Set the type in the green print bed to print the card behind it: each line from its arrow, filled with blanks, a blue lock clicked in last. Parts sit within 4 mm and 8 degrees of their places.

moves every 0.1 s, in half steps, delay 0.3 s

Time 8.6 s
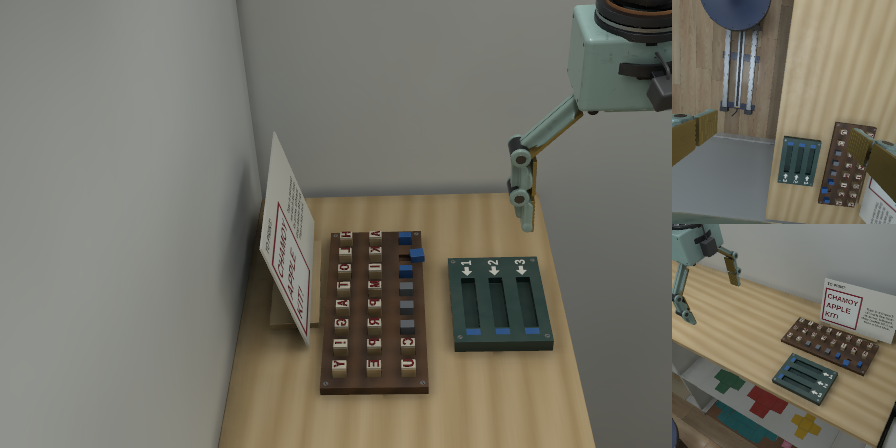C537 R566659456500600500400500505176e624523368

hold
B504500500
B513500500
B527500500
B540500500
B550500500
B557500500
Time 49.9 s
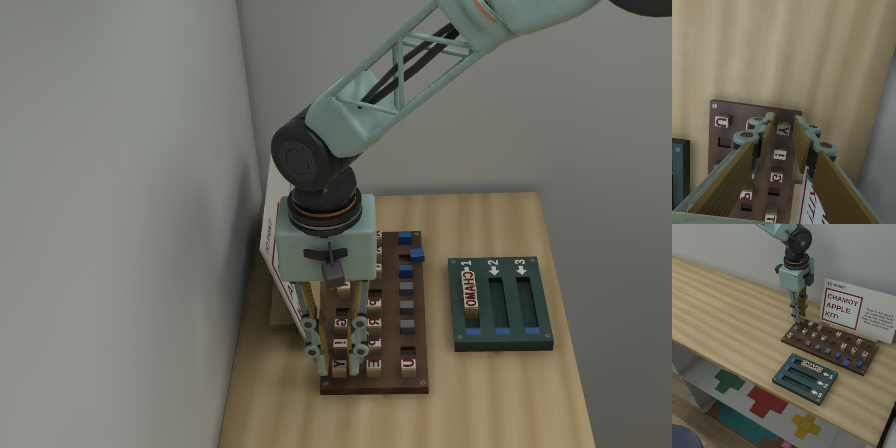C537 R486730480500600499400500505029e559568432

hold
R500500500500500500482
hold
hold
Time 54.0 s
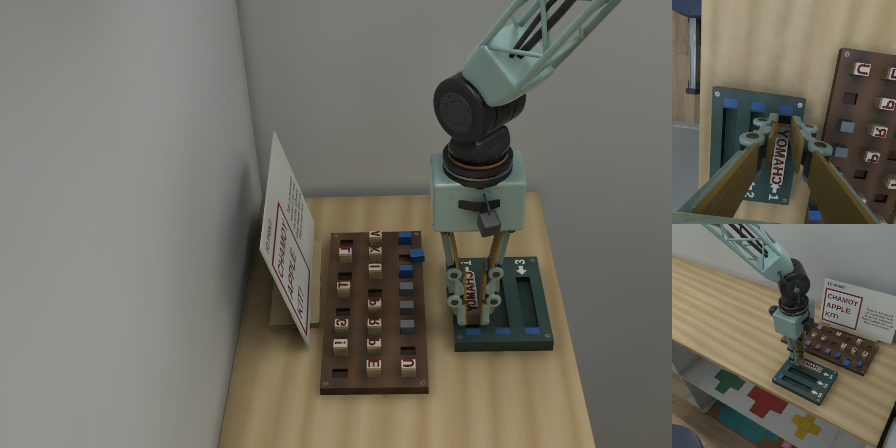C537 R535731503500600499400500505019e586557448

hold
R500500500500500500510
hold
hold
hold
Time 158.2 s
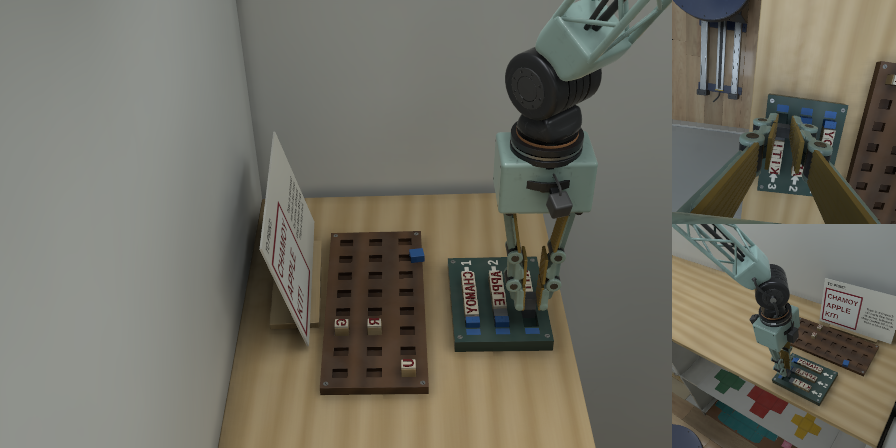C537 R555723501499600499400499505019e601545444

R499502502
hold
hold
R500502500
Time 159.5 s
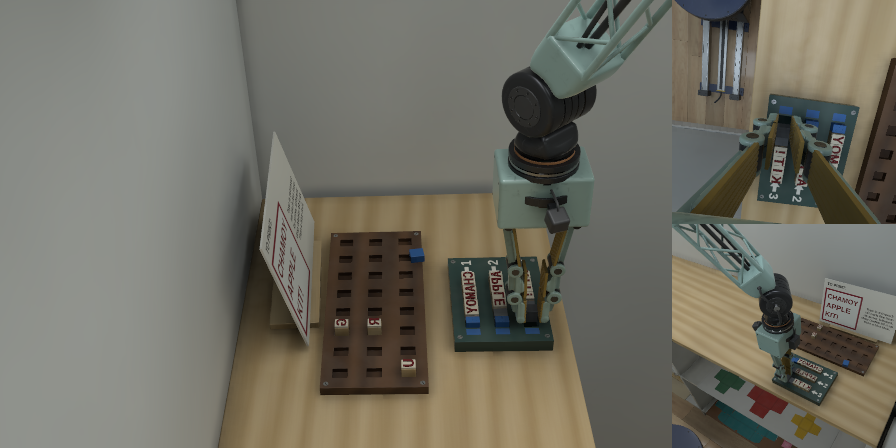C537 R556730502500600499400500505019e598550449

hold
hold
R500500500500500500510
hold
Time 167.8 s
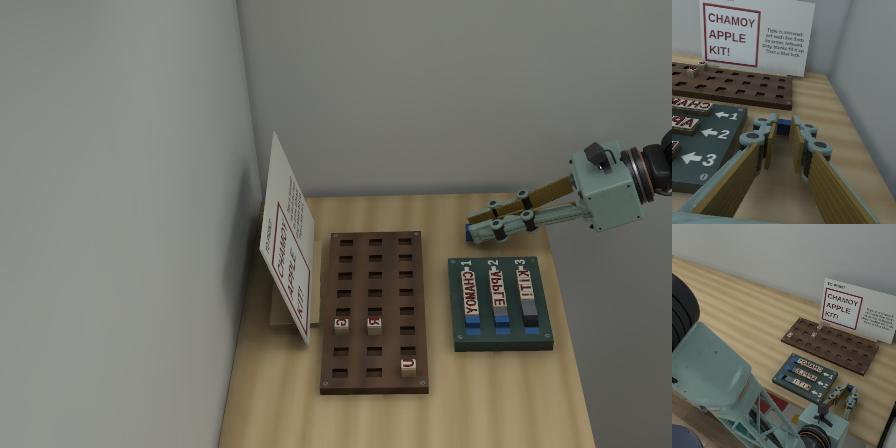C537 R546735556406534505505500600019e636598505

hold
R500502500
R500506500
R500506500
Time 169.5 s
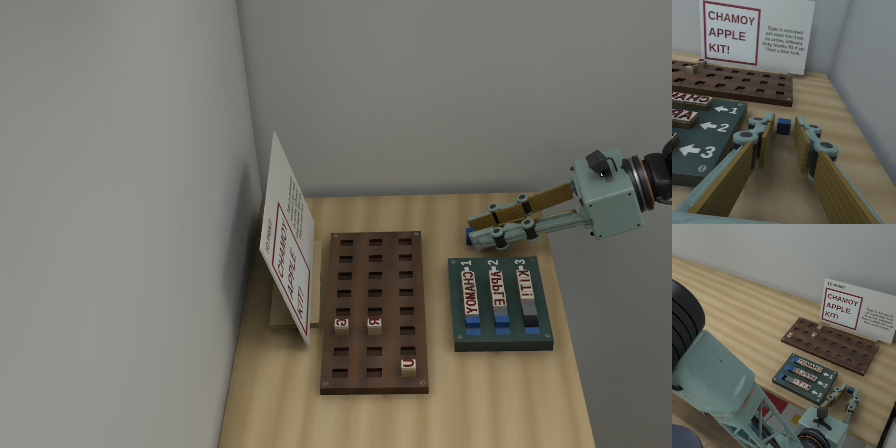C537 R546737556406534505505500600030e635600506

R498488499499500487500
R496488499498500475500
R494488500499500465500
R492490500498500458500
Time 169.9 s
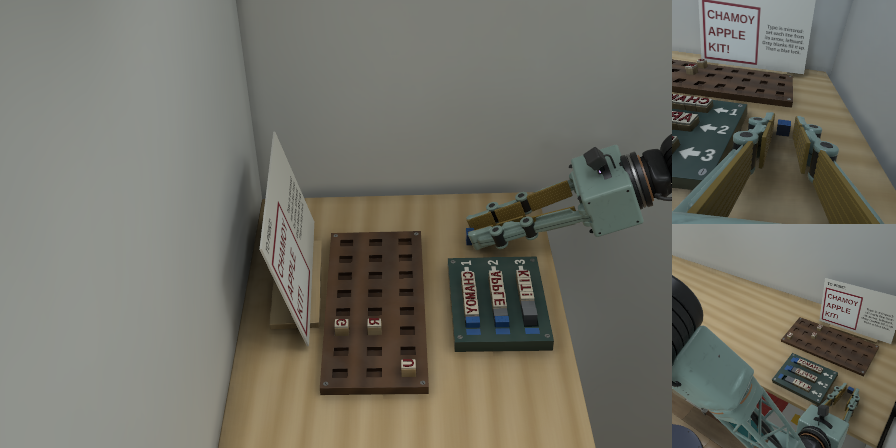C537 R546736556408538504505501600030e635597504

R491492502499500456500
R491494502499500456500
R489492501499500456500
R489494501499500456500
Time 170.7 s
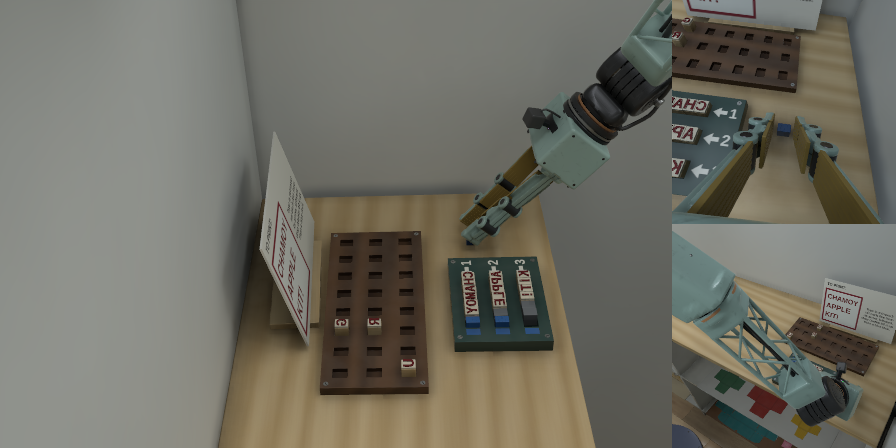C537 R543733556440580502505502600030e619574485

R490498499499500463500
R490498499499500463500
R488500499500500459500
R487500501500500459500
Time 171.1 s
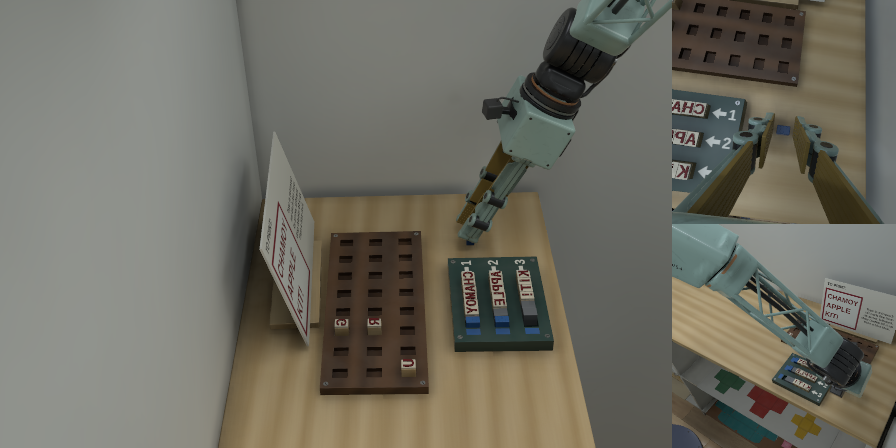C537 R541732557462592500505502600030e610572479

R487502501501500457500
R492502500499500465500
R494502500500500475500
R500502500502500486500
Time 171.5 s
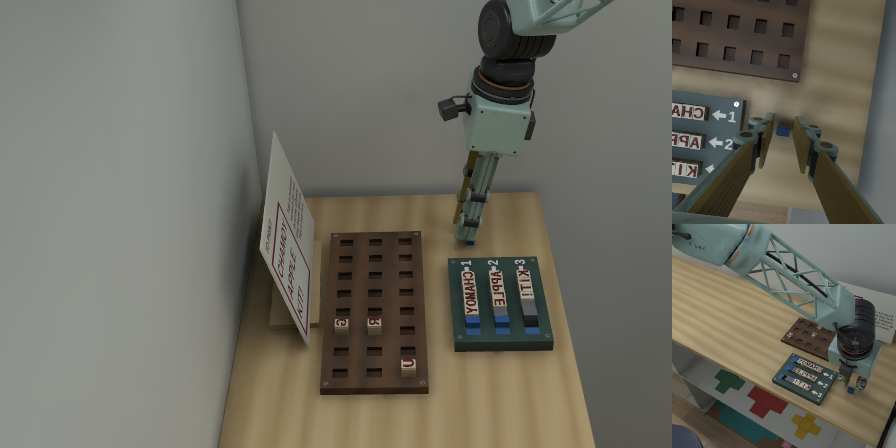C537 R538731557485599500505501600030e600575477

hold
hold
hold
hold
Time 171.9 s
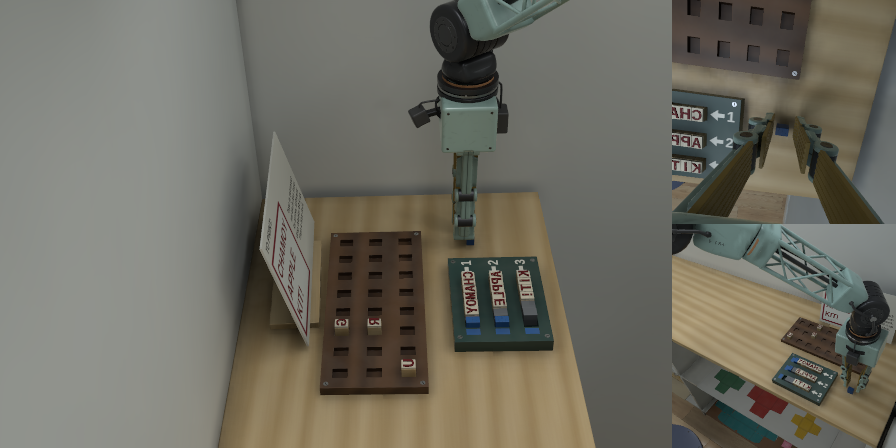C537 R537731557500600499505501600030e591580476

R500506500
R498512499
R499512498
R501506498
hold
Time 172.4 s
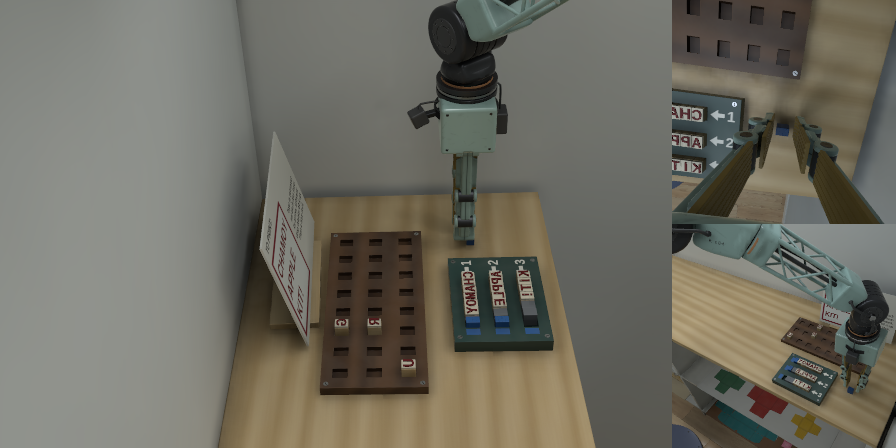C537 R537732557500600500505500600030e591581476

hold
R500500500500500500481
hold
hold
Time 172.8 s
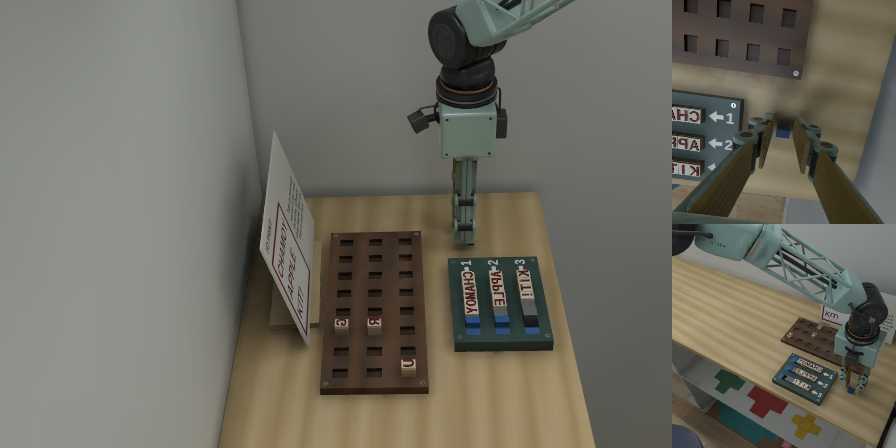C537 R537733557500600500505500600030e591581476

hold
hold
hold
R500496500
R500488500
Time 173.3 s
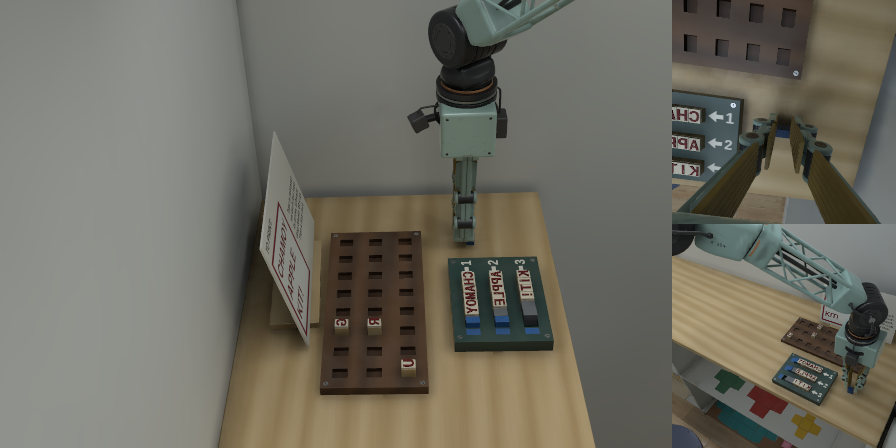C537 R537733557500600500505500600019e591581476

R500476500
R500470500
R501466498498498499500
R502464492498494499500
R505468483498486499500
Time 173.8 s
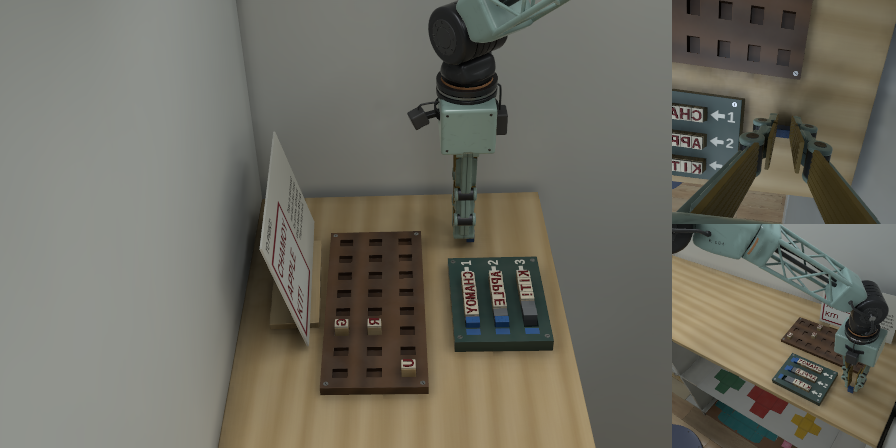C537 R537731557500600500505500600019e591580475

R510476468500476500500
R513488458500468500500
R514492452500464500500
R515498450498462499500
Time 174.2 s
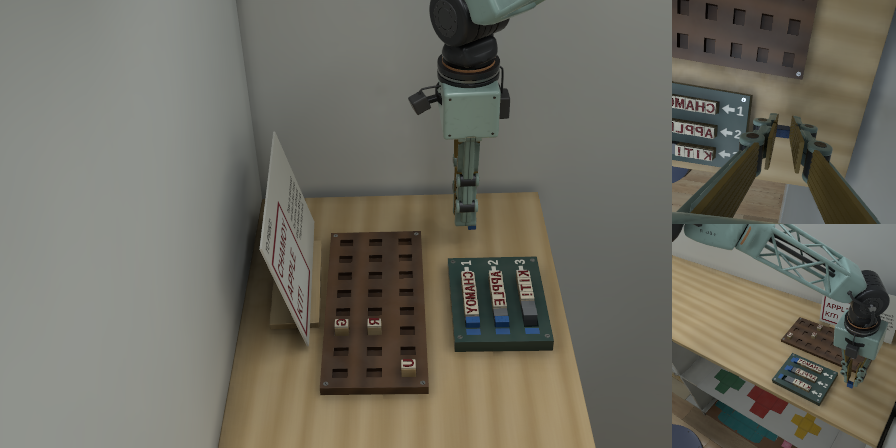C537 R538723554500600499498501600019e593573471

R517498449498462499500
R517500451498462499500
R515498450496464499500
R515500450497464497500
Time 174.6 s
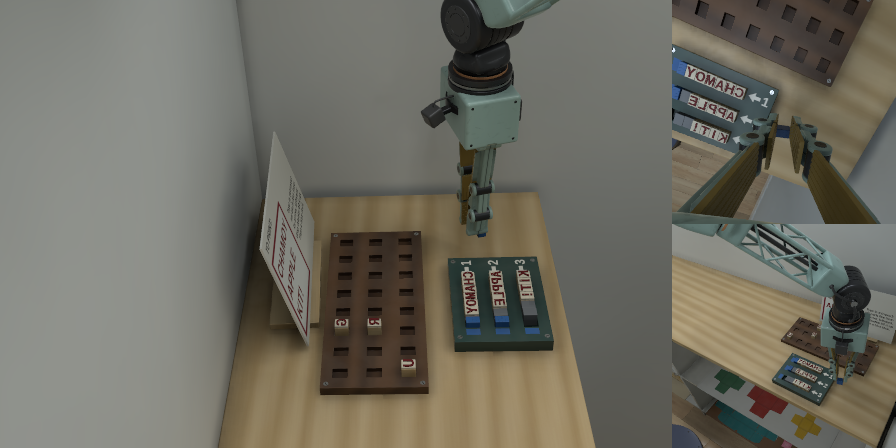C537 R541722545499600501475499597019e594567466

R515498448499462498500
R515500448498462499500
R515500450498462499500
R517498451498462499500
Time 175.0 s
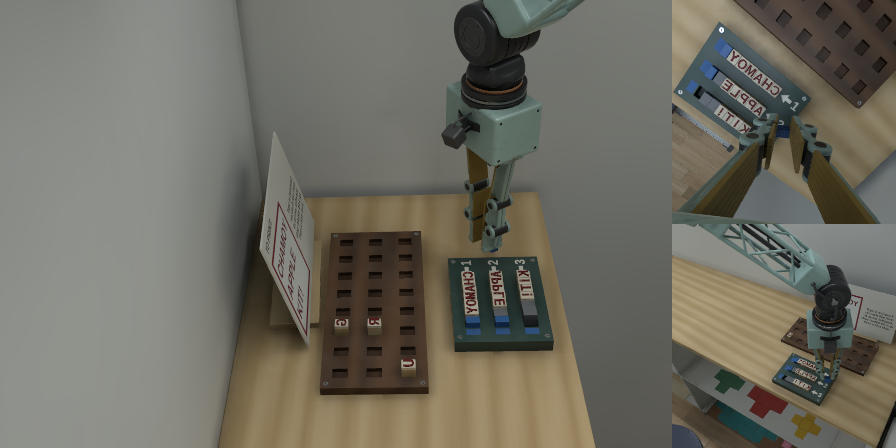C537 R544722533500600500446500584019e596559459

R517500451498462499500
R515498450498462499500
R515500450496464499500
R515500450499464498500
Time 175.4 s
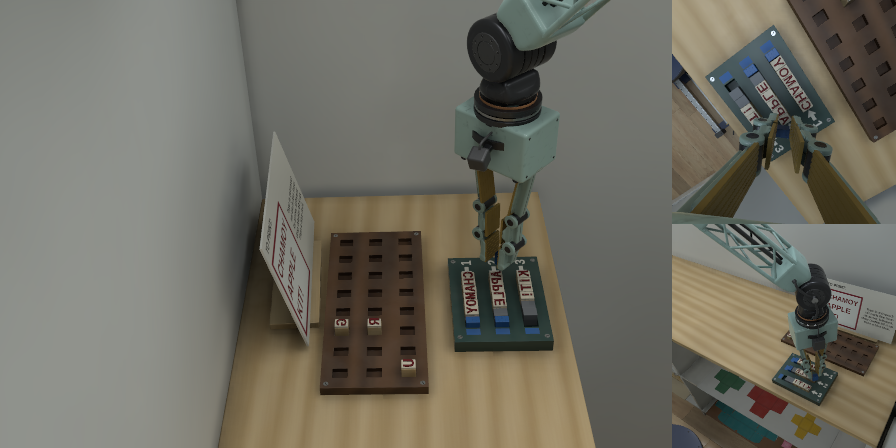C537 R547722524500600500427499568019e598555455

R515500450498462499500
R515498450498462499500
R517498451498462499500
R514498452498464499500
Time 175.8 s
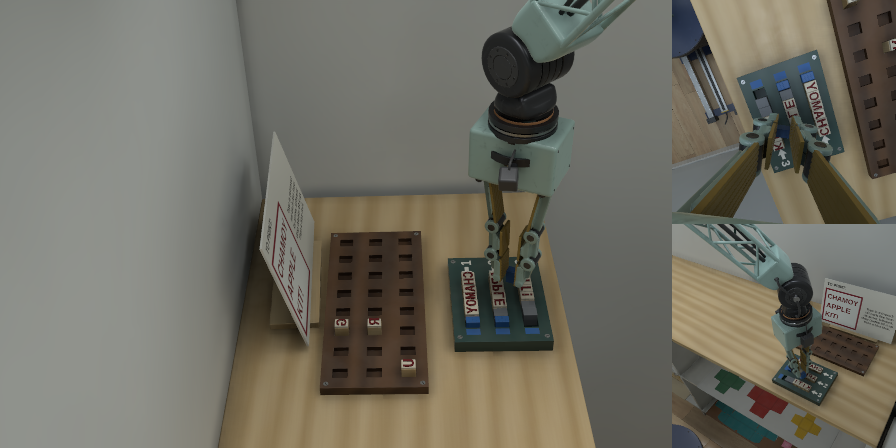C537 R551722514500600500411499546019e599550450

R514500454498466499500
R511504464499474498500
R508508477499484498500
R503518488496492499500
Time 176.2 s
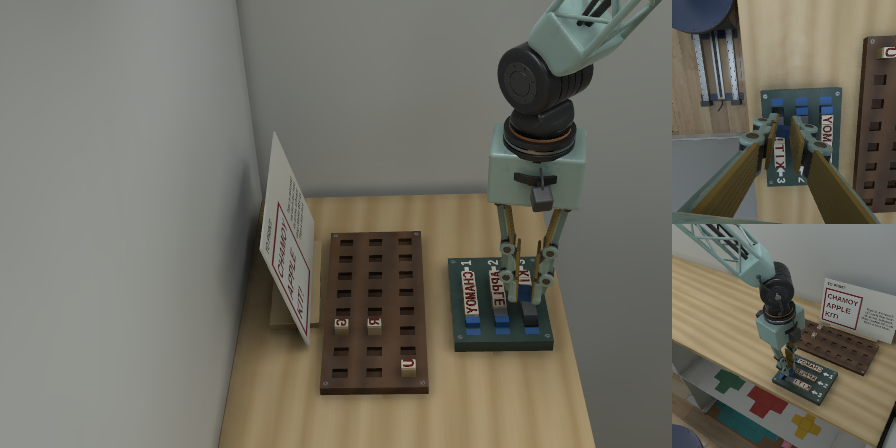C537 R554722502499600501401499516019e601545443

R501524498
R499524502
hold
R499502502502500501500
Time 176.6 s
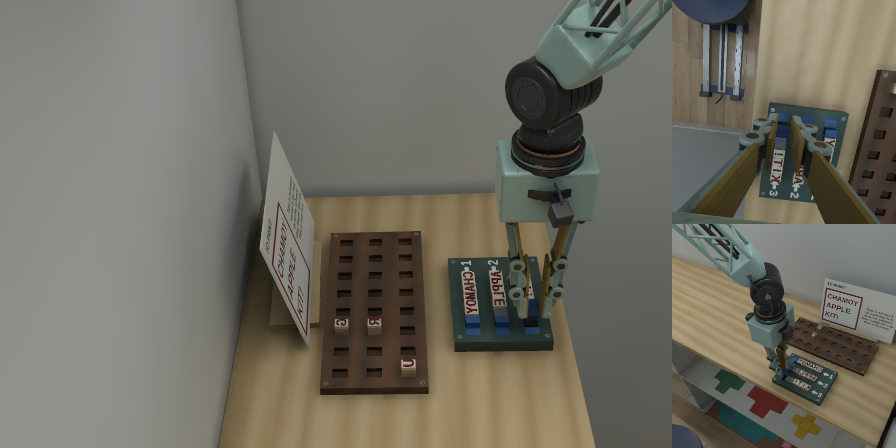C537 R555724497500600499400500505019e599546443

hold
R500500500
R502502501
R501506502
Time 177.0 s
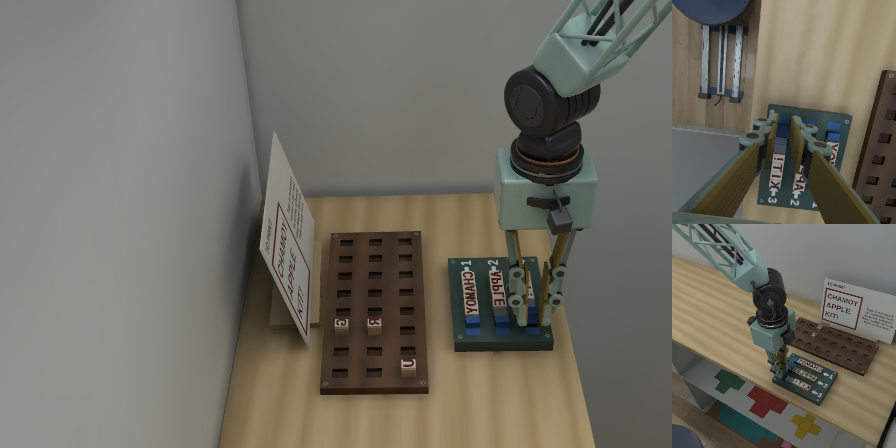C537 R555726498500600499400500505019e599546444

R501510502
R500512500
R500512500
R500512500
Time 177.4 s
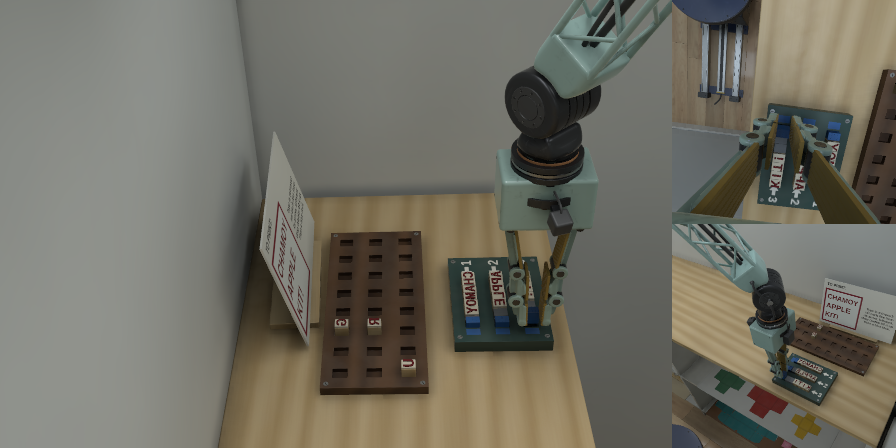C537 R555727498500600499400500505019e599547445

R500510500
R500506500
hold
hold
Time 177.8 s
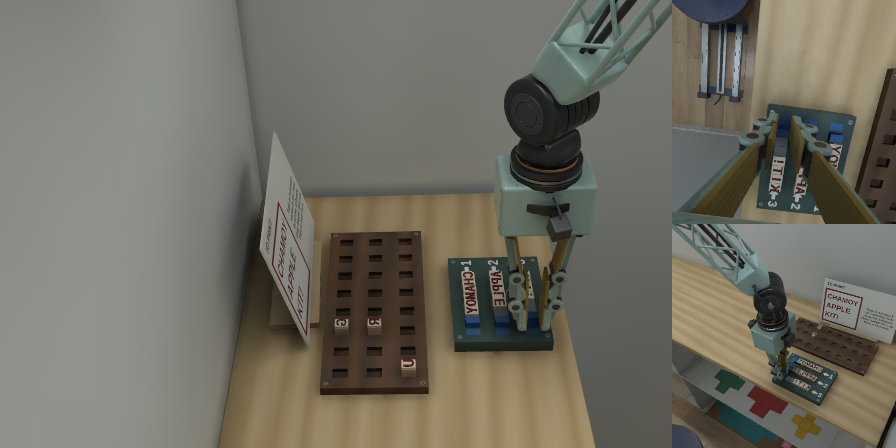C537 R556730498500600499400500505019e598548446

R500506500
R500512500
R500514500
R500514500
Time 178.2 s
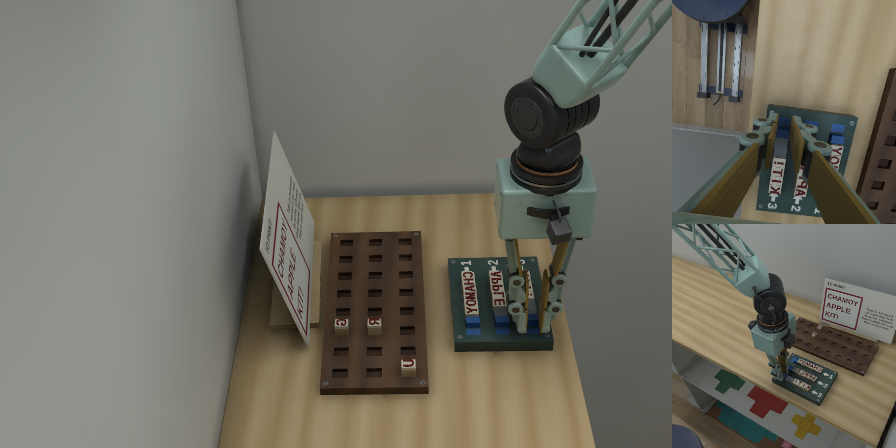C537 R556730498500600499400500505019e598549446

R500518500
R500520500
R500522500
hold
hold
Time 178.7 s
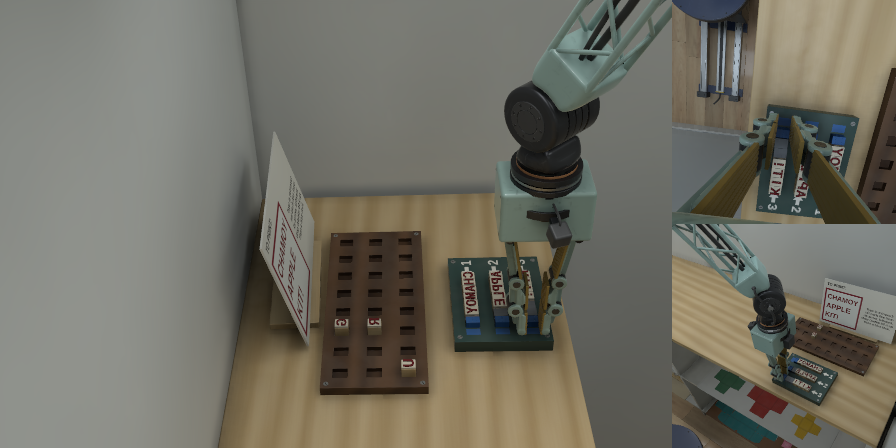C537 R556731498500600500400500505019e597549447

hold
R500512500
R500506500
R500500500
R500496500
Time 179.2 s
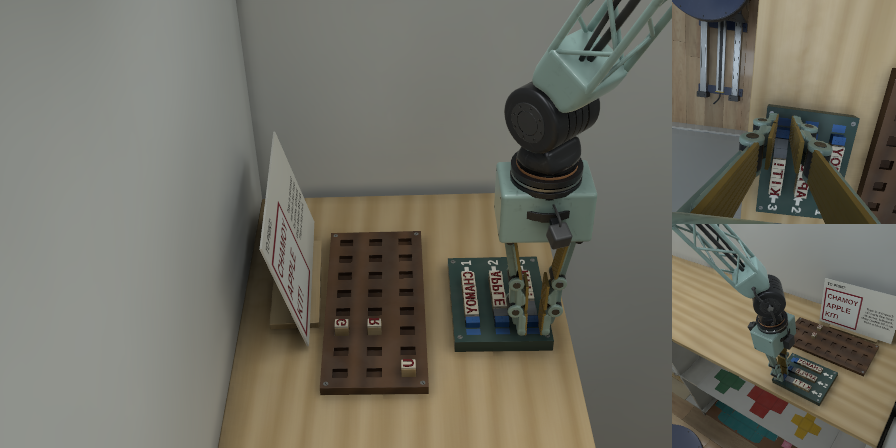C537 R556731498500600500400500505019e597549447

hold
hold
R500500500
hold
hold
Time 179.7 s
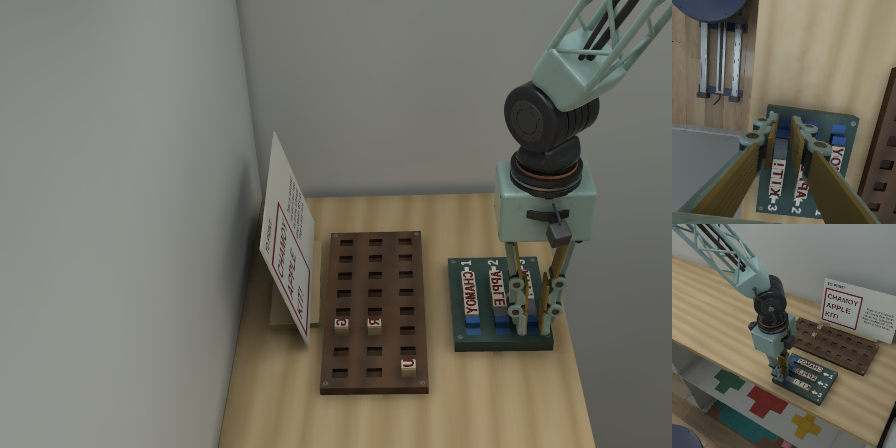C537 R556731498500600500400500505019e597549447

hold
R500500500500500500510
hold
hold
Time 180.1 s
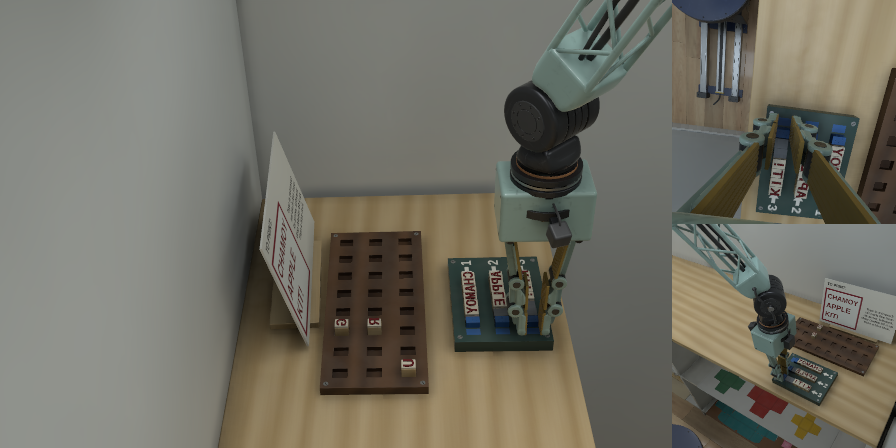C537 R556731498500600500400500505019e597549447

hold
R500494500
R500478500
R500466500
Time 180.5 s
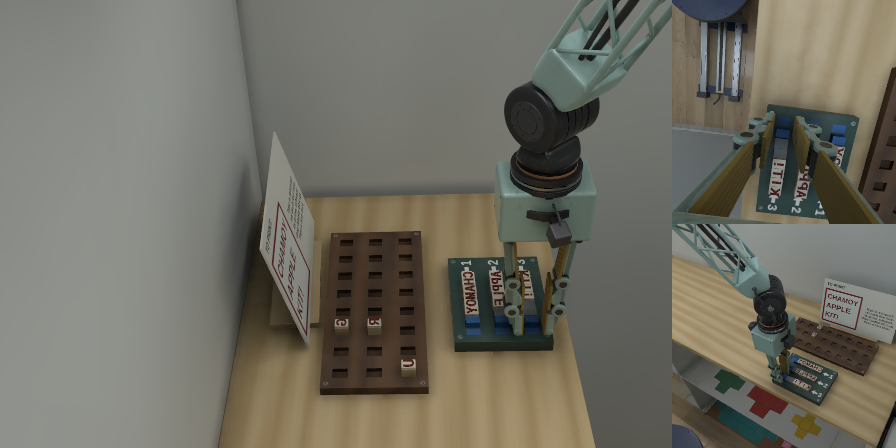C537 R556731498500600500400500505029e597549447

R500462500
R500456500498500499540
R499432498498500499540
R500406494500500500540
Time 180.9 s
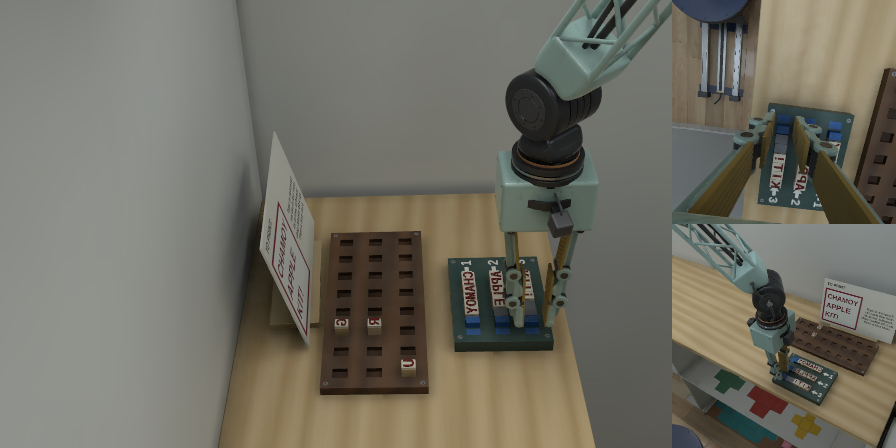C537 R556725498500600500400500505029e600546444

R501398490500500500540
R501410490498500499540
R500440494498500499540
R499468496499498498540
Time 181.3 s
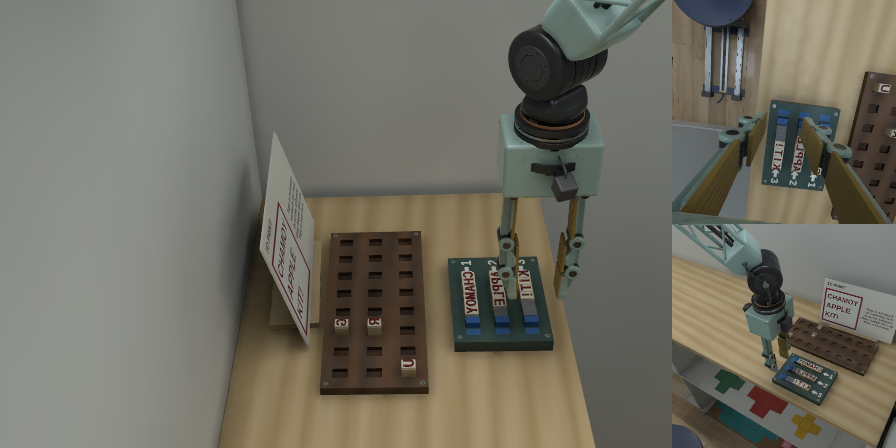C537 R556708497499600500400499505068e607537435

R498490499499498498540
R498498499498500499529
hold
R502500501
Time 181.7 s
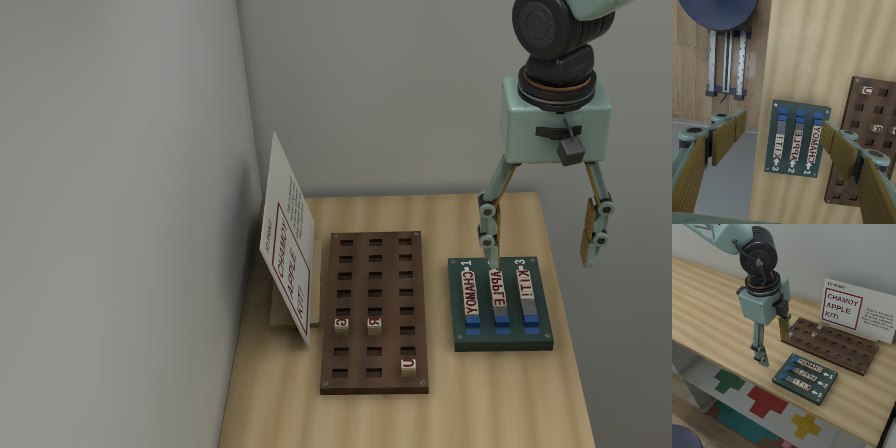C537 R555699496500600500400500504118e610533430

hold
hold
hold
hold
